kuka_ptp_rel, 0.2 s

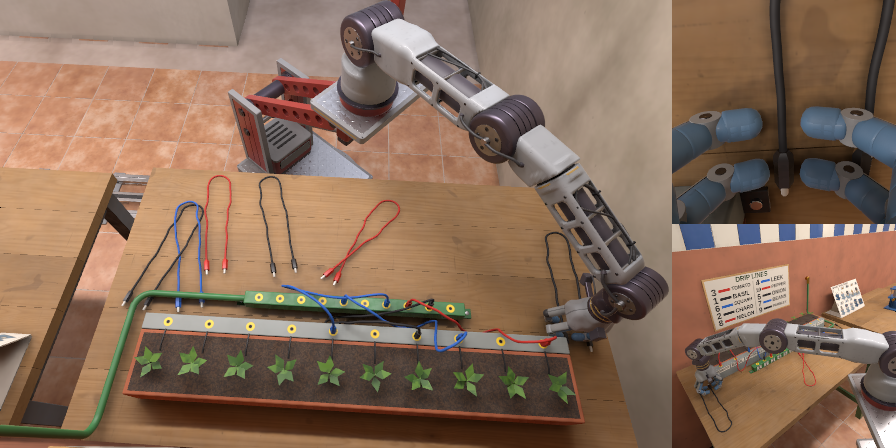R joints 12 79 32 0 69 -49, 1038 -160 5, 0 -1 -100, 79 62 0, 22, tips 18 -20 131, 18 18 130, -18 18 130, -18 -18 131. Torso joints 450. Base. Camera 810 -717 939, -33 36 -87, 72 69 1

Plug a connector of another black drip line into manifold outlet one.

PTP_REL {A1 0.01, A2 0.31, A3 0.27, A4 0.13, A5 -0.73, A6 0.20}
GRIP(13.9)
SET_thumb({thumb_x 0.0, thumb_y 2.0, thumb_z -1.0})
SET_index({index_x 0.0, index_y -3.3, index_z -1.5})
SET_middle({middle_x 0.0, middle_y -3.2, middle_z -1.5})
SET_ring({ring_x 0.0, ring_y 3.1, ring_z -1.6})
